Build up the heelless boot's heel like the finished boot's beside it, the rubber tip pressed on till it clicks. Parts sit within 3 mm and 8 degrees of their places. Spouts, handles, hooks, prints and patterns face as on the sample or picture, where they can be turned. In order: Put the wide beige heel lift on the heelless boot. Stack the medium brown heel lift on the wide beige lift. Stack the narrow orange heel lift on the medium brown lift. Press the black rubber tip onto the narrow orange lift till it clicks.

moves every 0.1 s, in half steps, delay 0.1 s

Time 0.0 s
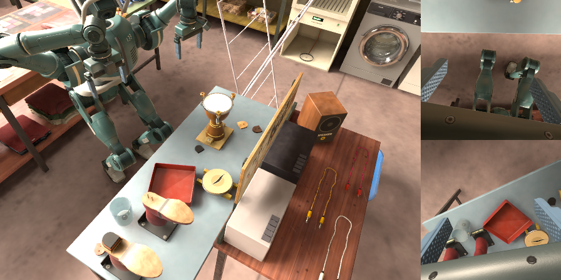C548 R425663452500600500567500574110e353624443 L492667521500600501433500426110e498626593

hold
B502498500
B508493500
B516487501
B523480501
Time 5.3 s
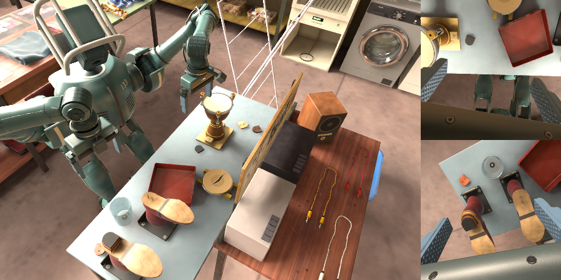C548 R437663371500600500566500575110e364624361 L503667440500600501434500425110e508626513

hold
hold
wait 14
R489508491500498500500 L511506511500498500460
R474520476500496498500 L526512524500492500460
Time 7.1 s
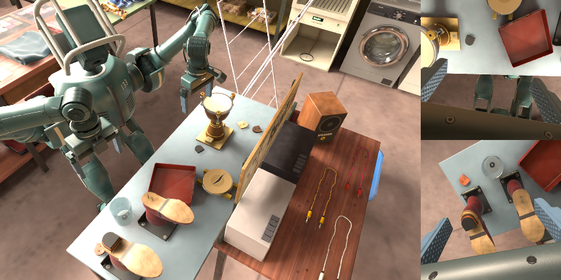C548 R437663371500600500566500575110e364624361 L503667440500600501434500425110e508626513

R453536457498490496500 L545520545500474500460
R438548444496482496500 L558526560500454500500e508530560
R432554436496478496500e428582469 L567530570500428500500e502530566
R430554434496480494500 L571532570500408500500
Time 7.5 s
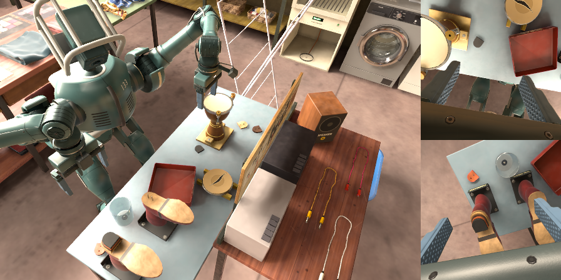C548 R426672361503600498558500581110e354633356 L513672451500600500454500411075e510631522

R430554436496480494500 L571532570500396500500e508550560
R436548444496482494500 L571532572500394500500e510556555
R453534457496488496500 L571534572500392500500e509560551
R472520472 L571532572500394500500
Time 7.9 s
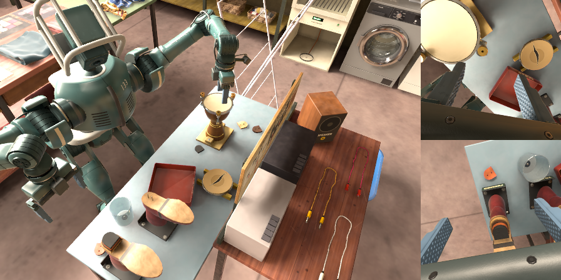C548 R413682348508600496547499588110e339652352 L528679466499600500527500404066e511641535

R487510487 L571532572500394500500
R496504496500500502500 L571532570500394500500
L571532570502394500500
L571534570502394500500
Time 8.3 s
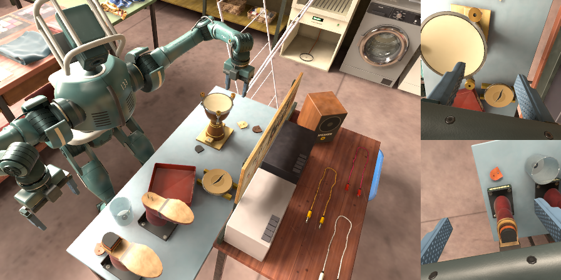C548 R410684345508600496546500589110e336657353 L543686481499600499587500451066e511651544

L569538570500392500500e499548522
L567542568500394500500
L562552566500394500500
L556560560500394498500
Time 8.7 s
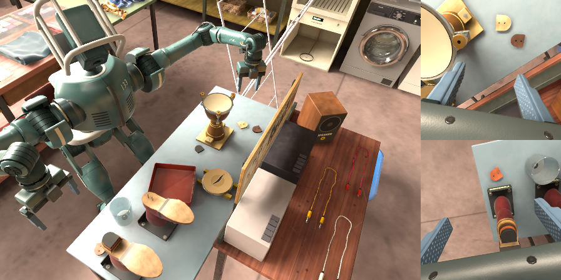C548 R410684345508600496546500589110e336657353 L557694495499600499596501527066e511661549

L548572553500394498500
L539584546500394500500
L526594534500394500500
L516600523500394500500
